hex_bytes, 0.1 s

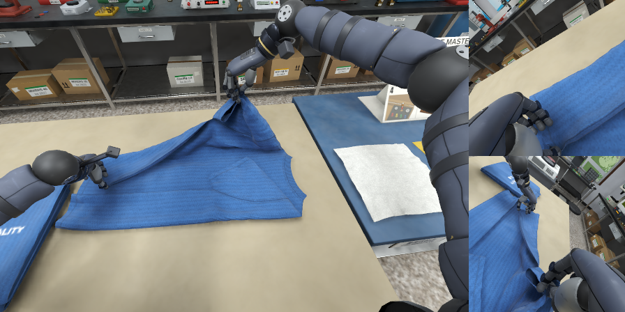R 15 334 516, -3 100 0, -100 -3 4, 0, tips 11 58 116, 23 50 123, 4 63 128, -13 52 122, -28 54 109. L -402 523 362, -1 100 2, 49 2 -87, 32, tips 15 -24 125, 21 -70 126, 4 -71 125, -12 -69 122, -28 -71 109. Base. Head -7 49. Camera 545, 0 75 66, 100 0 0

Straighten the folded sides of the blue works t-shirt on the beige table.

800800800800800800FFF8008008008008008008008008008008008008008008007FE7F7800800800800FCC81175E7B880085B7DF80082F7F2800800800800800800800800800800800
